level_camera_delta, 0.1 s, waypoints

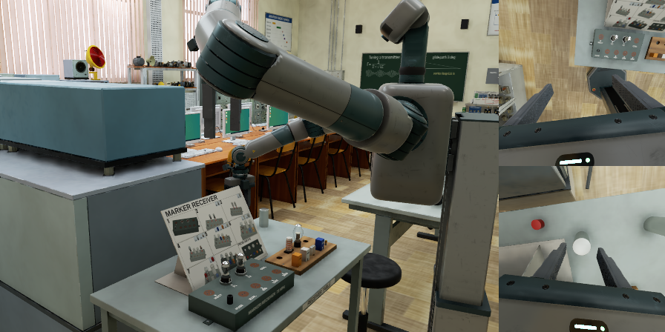R -32 590 1721, 0 100 0, 79 0 62, 66. L -59 130 994, 0 100 0, 37 0 93, 128. Base. Camera 709, 0 21 98, 100 -2 0

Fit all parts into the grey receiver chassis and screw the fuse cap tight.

R500531500500500500500 L500500500500500500500 B500500500
